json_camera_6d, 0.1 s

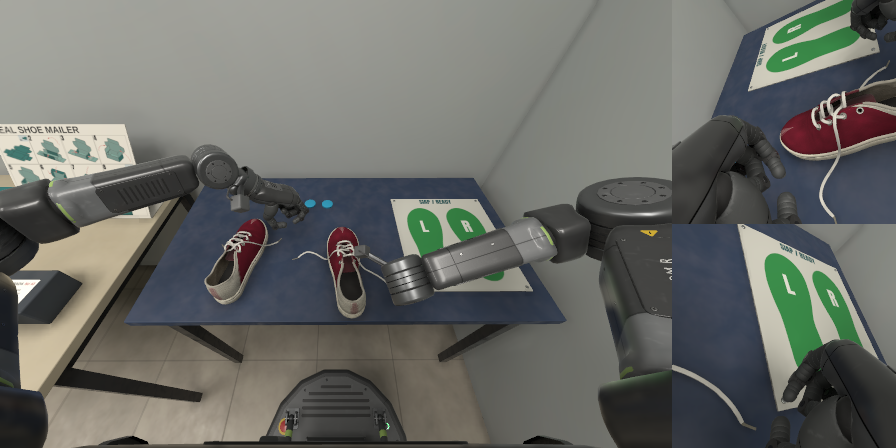R 176 156 581, 2 67 74, 62 -59 52, 6, tips 18 32 107, 18 62 108, 7 43 74, -10 40 66, -21 39 59. L -117 4 575, 4 71 70, -88 36 -30, 6, tips 17 -32 107, 18 -62 108, 6 -44 74, -10 -40 67, -21 -39 59. Base. Head 0 46. Camera 602, 0 -66 -76
{"right": {"position": [0.176, 0.156, 0.581], "rotation": [-0.785, -0.447, 0.429, 0.619, -0.592, 0.517], "gripper": 0.006, "thumb": [0.018, 0.032, 0.107], "index": [0.018, 0.062, 0.108], "middle": [0.007, 0.043, 0.074], "ring": [-0.010, 0.040, 0.066], "little": [-0.021, 0.039, 0.059]}, "left": {"position": [-0.117, 0.004, 0.575], "rotation": [0.465, 0.608, -0.644, -0.884, 0.355, -0.304], "gripper": 0.006, "thumb": [0.017, -0.032, 0.107], "index": [0.018, -0.062, 0.108], "middle": [0.006, -0.044, 0.074], "ring": [-0.010, -0.040, 0.067], "little": [-0.021, -0.039, 0.059]}, "base": [0.000, 0.000, 0.000], "head": [-0.001, 0.800]}

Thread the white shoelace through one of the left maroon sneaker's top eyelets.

{"right": {"position": [0.175, 0.140, 0.582], "rotation": [-0.885, -0.335, 0.323, 0.465, -0.664, 0.586], "gripper": 0.006, "thumb": [0.018, 0.032, 0.107], "index": [0.018, 0.062, 0.108], "middle": [0.007, 0.043, 0.074], "ring": [-0.010, 0.040, 0.065], "little": [-0.021, 0.039, 0.059]}, "left": {"position": [-0.117, 0.004, 0.575], "rotation": [0.465, 0.608, -0.643, -0.884, 0.355, -0.303], "gripper": 0.005, "thumb": [0.017, -0.033, 0.106], "index": [0.018, -0.062, 0.108], "middle": [0.006, -0.044, 0.074], "ring": [-0.010, -0.040, 0.067], "little": [-0.021, -0.039, 0.059]}, "base": [0.000, 0.000, 0.000], "head": [-0.001, 0.800]}
